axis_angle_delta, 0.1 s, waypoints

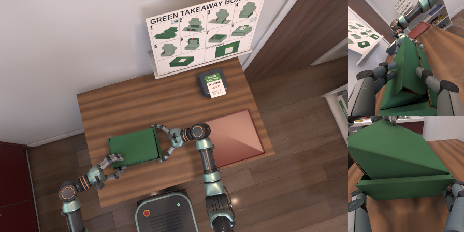R 542 -105 40, 4 86 -52, 100 -4 0, 126, tips 0 -83 140, 12 85 139, -12 82 142. L 491 65 111, 25 -93 -27, -72 1 -69, 39, tips 0 29 145, 12 -26 146, -12 -28 146. Base. Camera 423 -159 1147, 20 -5 -98, -25 -97 0

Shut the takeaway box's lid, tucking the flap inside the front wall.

right position: -0.1 0.1 0.0; rotation: 0.32 0.28 -0.91 0.1; thumb: 0.0 1.4 0.6; index: 0.0 -0.3 0.2; middle: 0.0 -2.2 0.7
left position: -0.2 -0.1 0.0; rotation: 0.50 0.82 0.29 3.4; gripper: 4.0; thumb: 0.0 0.0 0.0; index: 0.0 -0.1 0.0; middle: 0.0 0.2 0.0
base: -0.1 0.0 0.0
